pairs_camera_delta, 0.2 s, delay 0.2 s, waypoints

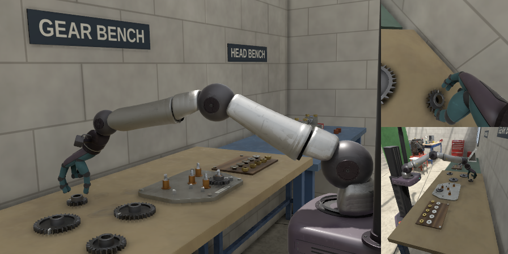R -355 192 1181, 3 99 14, -94 -2 33, 54, tips 15 12 124, 23 82 125, 7 82 125, -10 40 66, -21 39 60. Base. Camera 1241, -3 -99 -14

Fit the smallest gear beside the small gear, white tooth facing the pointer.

position x=+1 y=+18 z=+2 grip=-17 thumb thumb_x=+0 thumb_y=+9 thumb_z=+0 index index_x=+0 index_y=-9 index_z=+0 middle middle_x=+0 middle_y=-9 middle_z=+0 ring ring_x=+0 ring_y=+0 ring_z=+0 little little_x=+1 little_y=+0 little_z=+0 | base forward=+0 left=+0 turn_left=+0.0
